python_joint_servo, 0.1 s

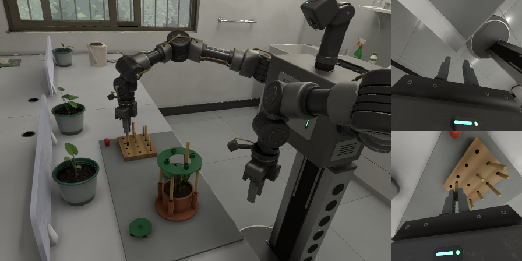R joints 102 35 -124 64 -68 20 -20, 622 -425 138, 0 0 -100, -64 -77 0, 9. L joints 123 30 -114 135 -65 15 133, 391 200 247, 0 0 -100, -87 -50 0, 30. Torso joints 704. Base. Camera 814 666 773, -38 -78 -49, -92 39 8
right.servo_j([1.776, 0.619, -2.171, 1.122, -1.195, 0.354, -0.354])
right.gripper.move(0.009)
left.servo_j([2.145, 0.519, -1.986, 2.364, -1.141, 0.270, 2.325])
left.gripper.move(0.030)
torso.move(0.704)
base.move(0.000, 0.000, 0.000)

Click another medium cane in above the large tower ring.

right.servo_j([1.857, 0.626, -2.106, 1.285, -1.282, 0.324, -0.231])
right.gripper.move(0.000)
left.servo_j([2.145, 0.520, -1.986, 2.364, -1.141, 0.270, 2.323])
